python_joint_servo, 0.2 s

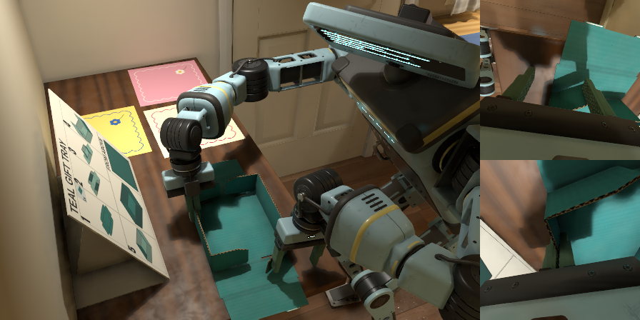R joints 124 4 -83 52 96 -84 -43, 640 20 32, -3 26 -97, -100 -2 3, 2. L joints 134 52 -96 124 88 -86 -18, 465 215 36, 12 1 -99, 99 1 12, 80. Torso joints 265. Base. Camera 768 738 823, -24 -72 -65, -95 30 2
right.servo_j([2.160, 0.063, -1.452, 0.913, 1.674, -1.470, -0.742])
right.gripper.move(0.002)
left.servo_j([2.346, 0.904, -1.681, 2.158, 1.538, -1.498, -0.308])
left.gripper.move(0.080)
torso.move(0.265)
base.move(0.000, 0.000, 0.000)

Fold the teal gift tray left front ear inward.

right.servo_j([2.155, 0.063, -1.455, 0.912, 1.670, -1.463, -0.737])
right.gripper.move(0.000)
left.servo_j([2.343, 0.895, -1.681, 2.154, 1.540, -1.498, -0.308])
